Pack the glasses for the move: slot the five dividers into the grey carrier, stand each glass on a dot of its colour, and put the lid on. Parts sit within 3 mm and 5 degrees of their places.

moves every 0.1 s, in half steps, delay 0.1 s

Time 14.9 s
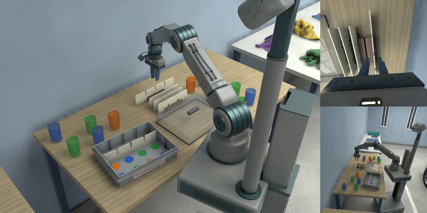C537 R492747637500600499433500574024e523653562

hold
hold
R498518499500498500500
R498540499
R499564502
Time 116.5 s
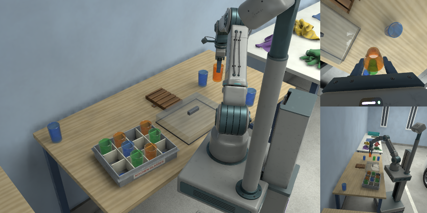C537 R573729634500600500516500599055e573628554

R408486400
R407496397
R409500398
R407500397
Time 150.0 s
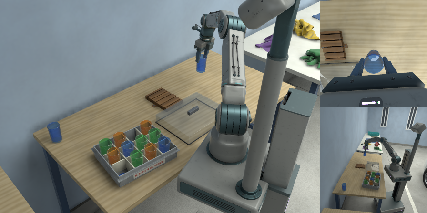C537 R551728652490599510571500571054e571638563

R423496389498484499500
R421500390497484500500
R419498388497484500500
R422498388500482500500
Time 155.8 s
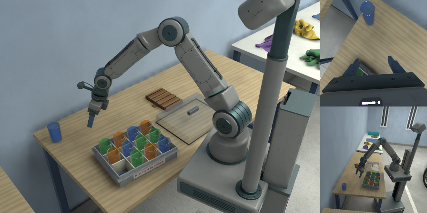C537 R417740540465594505515501599084e508634530

R349498514505500524500e431574505
R352498513506500522500
R358498513504500521500
R380504512504500515500
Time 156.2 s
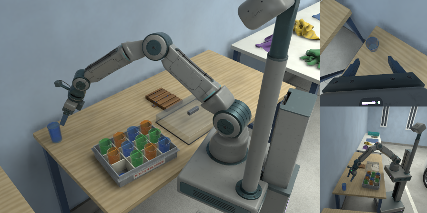C537 R387739543452587507515500599084e494650530

R414510510502500511500
R448518506
R473528502
R489526502
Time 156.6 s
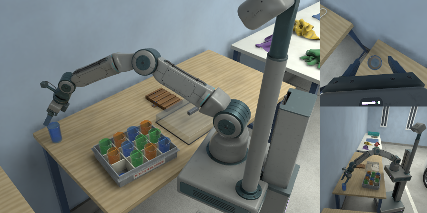C537 R374743545448585508515500599084e486663529

R497516500
R500502500
hold
hold
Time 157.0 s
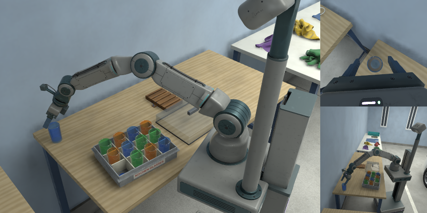C537 R373745545448585508515500599084e485664529

hold
R502512501
R502526501
R500542503
R500548503
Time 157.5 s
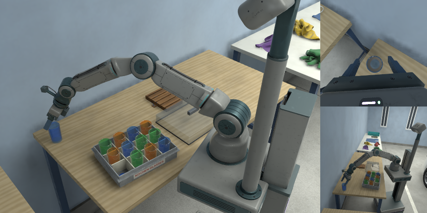C537 R373749545448585508515500599084e485666529

R502544501
R501532498
R501518498
hold
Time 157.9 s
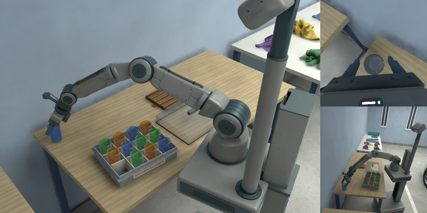C537 R374757545448585508515500599084e483670529

hold
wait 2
R500500500500500500465
hold
hold
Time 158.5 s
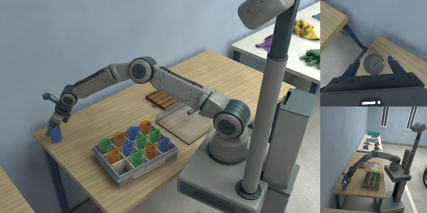C537 R374757545448585508515500599064e483670529

R500500500
hold
R502500501500500500491
R502490501
R500474500
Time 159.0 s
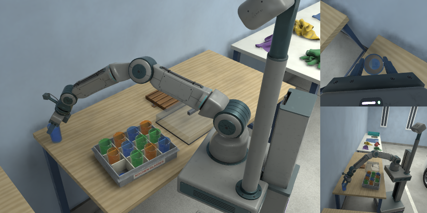C537 R374757545448585508515500599055e483669530

R500444500
R500410500
R509386494
R522376484
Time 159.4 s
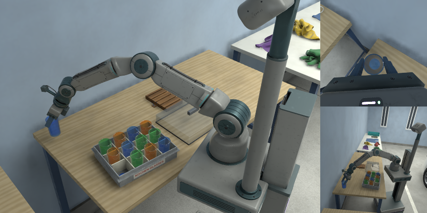C537 R374740545448585508515500599055e487661529

R547386468e553402490
R573406450e568388484
R596430437
R604446428
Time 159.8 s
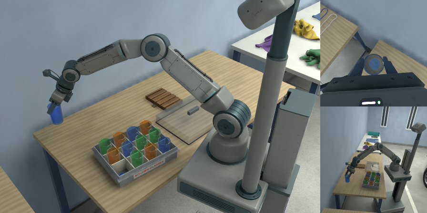C537 R387721536447585508515500599055e500638525

R608456427
R608460427
R611464426
R612472425
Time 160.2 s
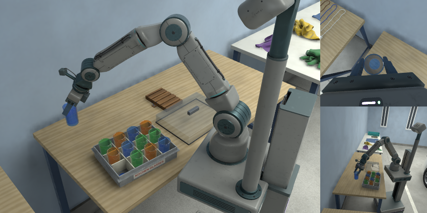C537 R410712521447585508515500599055e517620514

R612488422
R612506422
R611524423
R610538425
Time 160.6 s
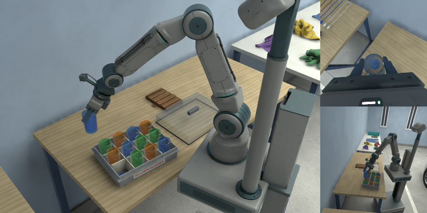C537 R433713505448585508515500599055e533609501

R598544431
R581544443e530490460
R569540452e520494470
R556538462e511498473
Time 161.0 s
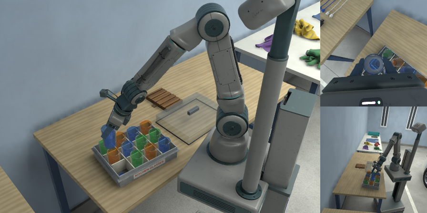C537 R450721493448585508515500599055e540607491

R542536471
R530536477
R524536485
R516538492
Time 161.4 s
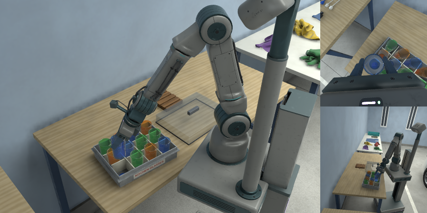C537 R458729487449585508515500599055e539607487

R508534496
hold
R501504498
hold
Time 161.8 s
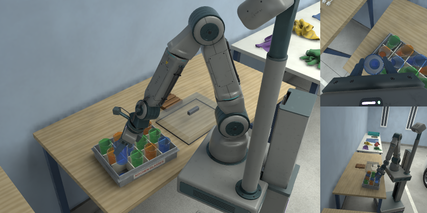C537 R459733487449585508515500599055e535608489

hold
hold
R500516500
R500538500
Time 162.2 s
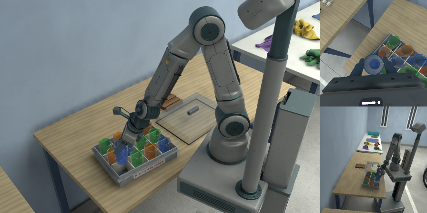C537 R459734487448585508515500599055e534609489

R499568502
R497586500
R501582498e404554558
R501564498e425550556
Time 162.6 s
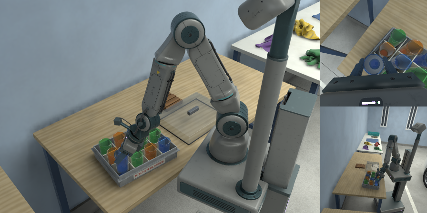C537 R459749487449585508515500599055e516617498

R503542500e452538544
R502526501e471526528
R500512500
hold
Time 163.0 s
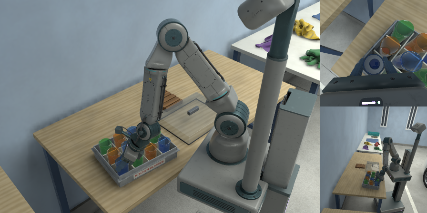C537 R459756487448585508515500599055e509623505

hold
hold
hold
R502500501500500500514
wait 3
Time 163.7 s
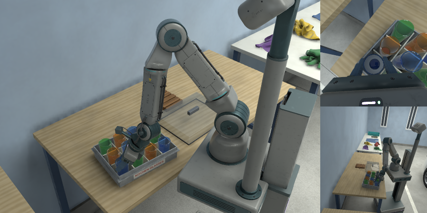C537 R459756487448585508515500599055e509623505

hold
hold
R500490500
R500474500
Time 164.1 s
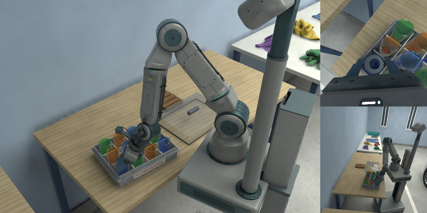C537 R459755487448585508515500599069e510623505

R501454506
R502436514
R504440541500496497500
R508464576502490494500
